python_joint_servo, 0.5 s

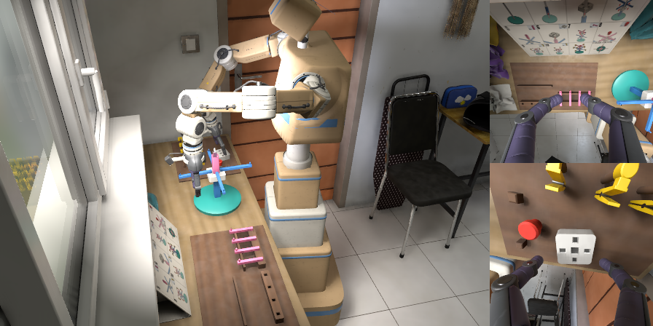R joints 77 16 -130 68 -57 11 -145, 342 -274 72, -24 -9 -97, 37 -93 0, 89, tips 0 -53 146, 0 53 147. L joints 122 49 -128 92 -76 20 -130, 407 418 350, 1 0 -100, 21 -98 0, 27, tips 0 22 146, 0 -22 147. Torso joints 599. Base. Camera 292 1483 1177, -3 -82 -57, -100 4 -1
right.servo_j([1.346, 0.278, -2.270, 1.192, -0.987, 0.196, -2.528])
right.gripper.move(0.089)
right.move_thumb(0.000, -0.053, 0.146)
right.move_index(0.000, 0.053, 0.147)
left.servo_j([2.137, 0.850, -2.241, 1.600, -1.322, 0.345, -2.260])
left.gripper.move(0.027)
left.move_thumb(0.000, 0.022, 0.146)
left.move_index(0.000, -0.022, 0.147)
torso.move(0.599)
base.move(0.000, 0.000, 0.000)

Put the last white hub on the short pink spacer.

right.servo_j([1.339, 0.279, -2.288, 1.184, -0.970, 0.187, -2.558])
right.gripper.move(0.090)
right.move_thumb(0.000, -0.054, 0.146)
right.move_index(0.000, 0.054, 0.147)
left.servo_j([2.137, 0.849, -2.241, 1.599, -1.322, 0.346, -2.261])
left.gripper.move(0.028)
